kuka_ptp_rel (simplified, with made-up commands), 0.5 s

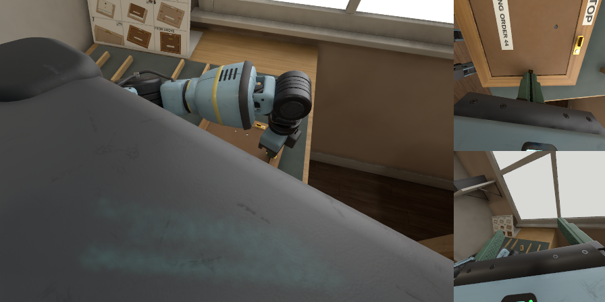R joints 75 41 -20 133 -116 69 33, 438 -133 519, 71 69 -11, 69 -72 -7, 110. L joints 66 25 -68 102 59 -101 -26, 420 93 46, 0 0 -100, 100 -6 0, 2. Torso joints 498. Base. Head 32 59. Camera 98 36 556, 43 27 -86, 53 -85 0

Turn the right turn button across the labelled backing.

L: PTP_REL {A1 -1.67, A2 -0.44, A3 1.94, A4 0.47, A5 -1.24, A6 -1.38, A7 12.09}
L: GRIP(14.1)
